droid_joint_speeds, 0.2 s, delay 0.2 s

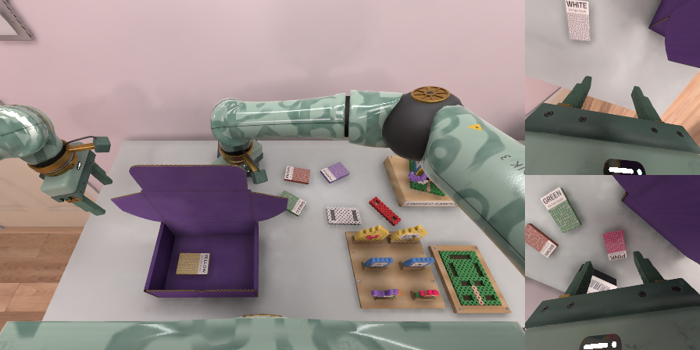R joints 82 -1 -102 73 108 -90 -125, 440 53 106, -1 -1 -100, -74 67 0, 72. L joints 64 73 -78 109 106 -87 -20, 394 373 133, 1 -9 -100, -99 -16 1, 72. Torso joints 406. Base. Head 0 55. Camera 116 1 612, 57 0 -82, 0 -100 0

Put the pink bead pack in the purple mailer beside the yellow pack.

[-0.07, -0.03, -0.01, -0.07, -0.06, 0.05, -0.04, 0.35, 0.14, -0.77, -0.07, -0.64, -0.10, -0.22, 0.33, 0.34, 0.001, 0.000, 0.000, 0.00, 0.00, 0.00]
